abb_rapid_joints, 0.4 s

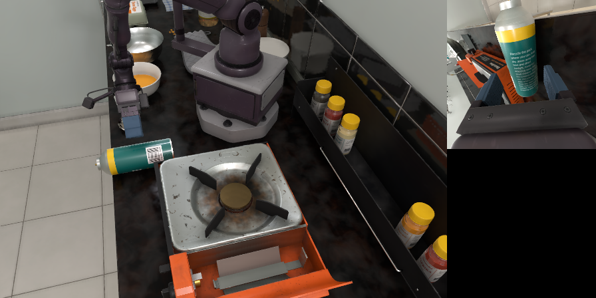R joints 21 53 -32 127 90 69 -84, 276 -145 988, 49 49 -72, -50 -52 -69, 76. Camera 730 381 1603, -60 -35 -71, -51 86 0
MoveAbsJ [21.3,52.7,-31.9,126.7,90.1,68.6,-83.5], vmax, fine, tool0;
g_MoveTo 76.0;

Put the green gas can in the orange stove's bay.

MoveAbsJ [20.0,57.0,-27.4,124.7,96.3,66.3,-84.3], vmax, fine, tool0;
